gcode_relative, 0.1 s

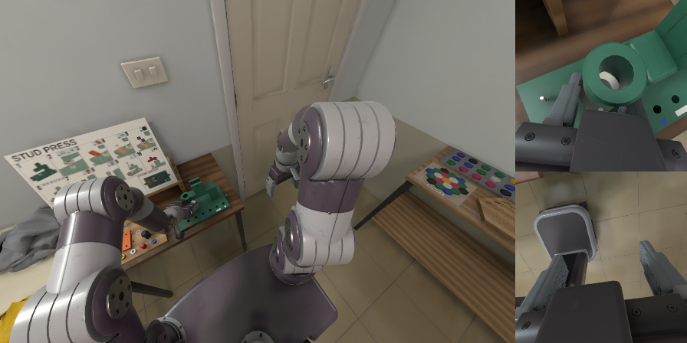R 276 -309 195, 0 0 -100, 0 -100 0, 94. L 495 26 27, 58 -39 -72, -56 -83 0, 49. Base. Camera 7 -41 733, 54 -33 -77, -52 -86 0

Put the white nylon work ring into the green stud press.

T2 G91 G1 X0.1 Y0.1 Z-2.5 A0.0 B0.0 C0.0 S44.0
